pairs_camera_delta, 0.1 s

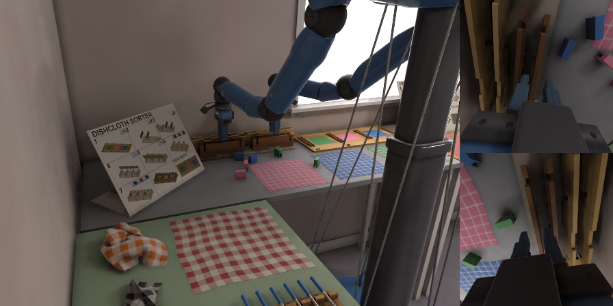R 205 -104 1650, 0 93 38, -34 -35 87, 27. L -30 -73 1571, 0 93 38, 33 36 -87, 27. Base. Camera 629, 0 -93 -38

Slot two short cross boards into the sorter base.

R: position x=+1 y=+2 z=+1 | L: position x=-1 y=+2 z=+1 rotation rx=+0.0 ry=+0.0 rz=+0.0 | base forward=+0 left=+0 turn_left=+0.0
